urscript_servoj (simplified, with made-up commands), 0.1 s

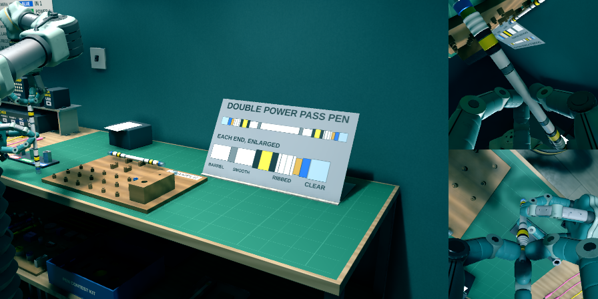R joints 105 -10 -85 69 -119 120 120, 465 144 212, 1 0 -100, -16 99 0, 7, tips 0 -12 132, 10 5 131, -10 5 132. L joints 72 68 -111 122 -100 -32 89, 457 143 117, 53 -85 1, 85 53 0, 5, tips 0 16 147, 5 -6 143, -6 -6 144. Torso joints 291. Base. Camera -281 -974 446, 82 50 -29, 52 -85 0
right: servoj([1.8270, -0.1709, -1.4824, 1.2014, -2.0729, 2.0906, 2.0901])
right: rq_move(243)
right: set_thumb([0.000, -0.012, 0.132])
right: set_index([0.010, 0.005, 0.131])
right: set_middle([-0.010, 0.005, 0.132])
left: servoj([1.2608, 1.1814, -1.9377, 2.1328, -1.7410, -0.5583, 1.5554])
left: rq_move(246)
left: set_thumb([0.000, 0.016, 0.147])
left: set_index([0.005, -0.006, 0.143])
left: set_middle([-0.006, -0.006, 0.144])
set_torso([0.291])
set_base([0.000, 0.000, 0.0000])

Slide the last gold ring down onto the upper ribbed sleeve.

right: servoj([1.8204, -0.1690, -1.4827, 1.2081, -2.0756, 2.0866, 2.0962])
right: rq_move(255)
right: set_thumb([0.000, -0.007, 0.128])
right: set_index([0.003, 0.001, 0.126])
right: set_middle([-0.003, 0.001, 0.127])
left: servoj([1.2588, 1.1805, -1.9408, 2.1297, -1.7419, -0.5562, 1.5574])
left: rq_move(255)
left: set_thumb([0.000, -0.004, 0.136])
left: set_index([-0.009, 0.005, 0.132])
left: set_middle([0.009, 0.005, 0.132])
set_base([0.000, 0.000, -0.0003])
